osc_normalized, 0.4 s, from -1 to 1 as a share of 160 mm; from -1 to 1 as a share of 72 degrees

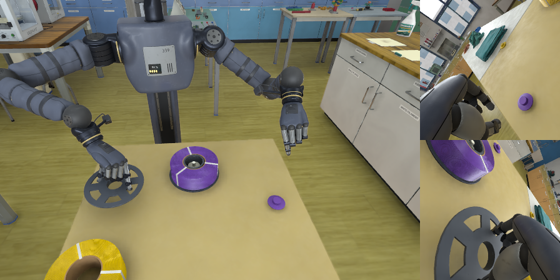R 540 -206 59, 27 -17 -95, 53 85 0, 63, tips 15 -7 124, 16 98 126, 6 44 65, -10 41 58, -22 41 53. L 620 321 151, 33 6 -94, -82 51 -26, 7, tips 15 -31 124, 15 -63 126, 7 -44 74, -10 -40 66, -22 -39 59. Base. Camera 1108 -57 621, -76 21 -61, 26 97 1

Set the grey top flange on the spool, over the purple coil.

[0.000, -0.003, 0.037, 0.000, 0.000, 0.000, -0.01, 0.000, 0.000, 0.000, 0.000, 0.000, 0.000, 0.001, 0.006, -0.013, 0.000, 0.005, -0.011, -0.002, 0.006, -0.013, 0.000, 0.000, 0.000, 0.000, 0.000, 0.000, 0.84, 0.000, 0.000, 0.000, 0.000, 0.000, 0.000, 0.000, 0.000, 0.000, 0.000, 0.000, 0.000, 0.000, 0.000, 0.000, 0.000, 0.000, 0.000]
